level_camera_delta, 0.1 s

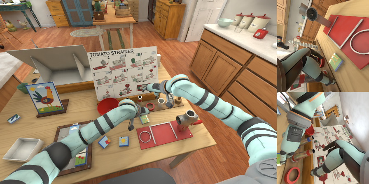R 68 453 415, -8 94 33, -88 -22 41, 46, tips 12 -1 105, 13 79 105, 5 37 62. L 27 578 360, -12 94 32, -94 -1 -35, 47, tips 12 2 104, 12 -80 105, 5 -36 62. Base. Camera 645, 1 72 69, 100 -1 0

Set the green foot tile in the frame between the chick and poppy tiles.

R500500500500500500499t500500500i500500500m500500500 L517524503503499500501t500500500i500500500m500500500 B500500500
